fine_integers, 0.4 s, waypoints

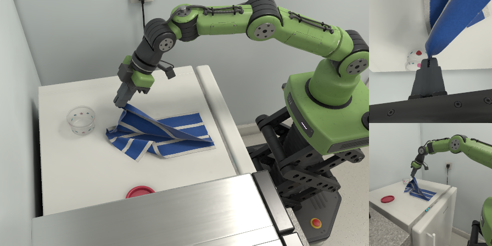R 682 -33 114, 51 8 -86, -21 98 -3, 2. Camera 744 668 882, -22 -59 -78, -96 26 7
68166,-3251,11414,-2920,25879,368,202

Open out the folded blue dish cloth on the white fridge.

70717,-12273,9552,2464,24768,48,546
